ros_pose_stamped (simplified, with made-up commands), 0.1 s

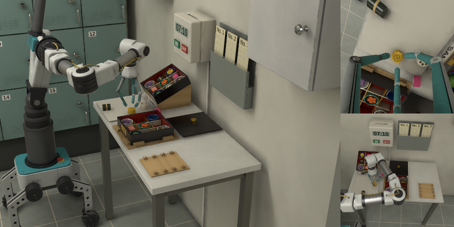R 424 -368 60, 0 -1 -100, 100 -4 0, 44, tips 0 -28 200, 25 15 200, -24 14 200. Base. Camera -275 -2468 1047, 36 83 -43, 92 -40 0
pose: {position: {x: 0.4235, y: -0.3682, z: 0.0596}, orientation: {x: 0.722, y: 0.692, z: -0.003, w: 0.001}}
gripper: {position: 0.0439}
thumb: {thumb_x: 0.0000, thumb_y: -0.0283, thumb_z: 0.1997}
index: {index_x: 0.0247, index_y: 0.0147, index_z: 0.2001}
middle: {middle_x: -0.0244, middle_y: 0.0139, middle_z: 0.2000}
base: {forward: 0.0000, left: 0.0000, turn_left: 0.000}

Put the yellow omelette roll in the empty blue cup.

pose: {position: {x: 0.4240, y: -0.3679, z: 0.0422}, orientation: {x: 0.722, y: 0.692, z: -0.002, w: 0.001}}
gripper: {position: 0.0445}
thumb: {thumb_x: 0.0000, thumb_y: -0.0289, thumb_z: 0.1997}
index: {index_x: 0.0246, index_y: 0.0143, index_z: 0.2000}
middle: {middle_x: -0.0246, middle_y: 0.0139, middle_z: 0.1999}
base: {forward: -0.0001, left: 0.0001, turn_left: 0.000}
